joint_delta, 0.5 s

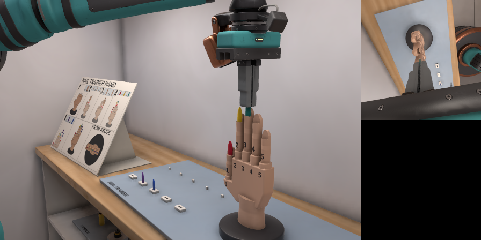R joints 5 0 82 0 98 -127, 639 -46 271, -1 0 -100, -84 -54 1, 2. Camera 525 -694 363, -1 98 -19, 100 1 -2

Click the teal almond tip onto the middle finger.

R500498500500497500518
